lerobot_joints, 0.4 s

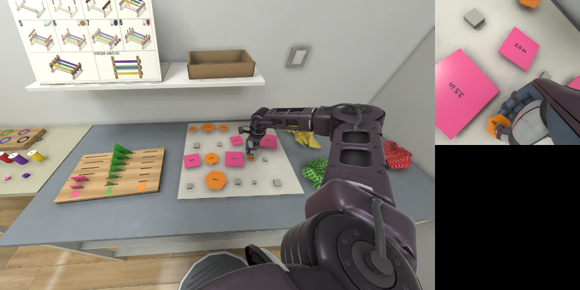R joints 93 70 -118 89 -91 63 -134, 426 -375 28, -50 25 -83, 74 -36 -56, 7, tips 13 28 103, 20 47 104, 5 48 105, -8 34 54, -18 33 49. Torso joints 635. Base. Head -28 47. Camera 121 -41 556, 60 -32 -73, -47 -88 0
{"j1.pos": 93.1, "j2.pos": 69.5, "j3.pos": -117.9, "j4.pos": 89.0, "j5.pos": -90.6, "j6.pos": 63.0, "j7.pos": -134.3, "grip.pos": 8, "thumb_x.pos": 12.8, "thumb_y.pos": 27.9, "thumb_z.pos": 102.8, "index_x.pos": 19.6, "index_y.pos": 47.0, "index_z.pos": 104.2, "middle_x.pos": 5.1, "middle_y.pos": 47.7, "middle_z.pos": 104.8, "ring_x.pos": -8.3, "ring_y.pos": 33.6, "ring_z.pos": 53.9, "little_x.pos": -17.7, "little_y.pos": 32.9, "little_z.pos": 48.7, "t1.pos": 635.3, "forward.pos": 0.0, "left.pos": 0.0, "turn_left.pos": 0.0, "pan.pos": -28.0, "tilt.pos": 46.9}

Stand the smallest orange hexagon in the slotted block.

{"j1.pos": 96.1, "j2.pos": 71.8, "j3.pos": -116.7, "j4.pos": 92.6, "j5.pos": -91.2, "j6.pos": 67.0, "j7.pos": -133.1, "grip.pos": 0, "thumb_x.pos": 13.1, "thumb_y.pos": 32.3, "thumb_z.pos": 102.3, "index_x.pos": 19.6, "index_y.pos": 43.6, "index_z.pos": 103.9, "middle_x.pos": 5.0, "middle_y.pos": 42.8, "middle_z.pos": 103.5, "ring_x.pos": -8.3, "ring_y.pos": 34.1, "ring_z.pos": 51.0, "little_x.pos": -17.7, "little_y.pos": 32.9, "little_z.pos": 46.4, "t1.pos": 635.4, "forward.pos": 0.0, "left.pos": 0.0, "turn_left.pos": 0.0, "pan.pos": -28.1, "tilt.pos": 46.9}
